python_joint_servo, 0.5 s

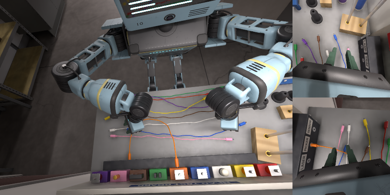R joints 149 31 -106 105 -91 105 -41, 533 -220 90, 17 -47 -87, -94 -34 0, 30. L joints 155 28 -110 96 -86 105 -46, 554 232 131, 13 50 -86, 96 -27 -1, 30. Torso joints 276. Base. Camera 676 -50 734, -41 -10 -91, 5 99 -14
right.servo_j([2.596, 0.541, -1.851, 1.828, -1.585, 1.828, -0.722])
right.gripper.move(0.030)
left.servo_j([2.706, 0.491, -1.928, 1.672, -1.496, 1.836, -0.806])
left.gripper.move(0.030)
torso.move(0.276)
base.move(0.000, 0.000, 0.000)

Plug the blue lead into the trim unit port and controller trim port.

right.servo_j([2.594, 0.471, -1.939, 1.717, -1.448, 1.833, -0.437])
left.servo_j([2.662, 0.595, -2.006, 1.634, -1.476, 1.868, -0.595])
